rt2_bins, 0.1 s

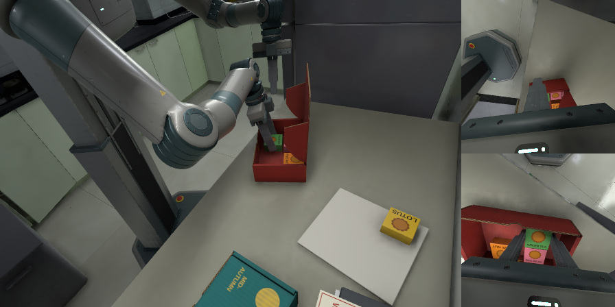R 498 -19 30, 24 -2 -97, 8 100 0, 60. L 513 149 130, -3 -31 -95, 100 -9 0, 0. Base. Camera 524 -706 585, -19 74 -65, 98 10 -18

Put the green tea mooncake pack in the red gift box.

0 128 128 127 128 128 128 138 128 128 128 128 128 128 253 128 128 128
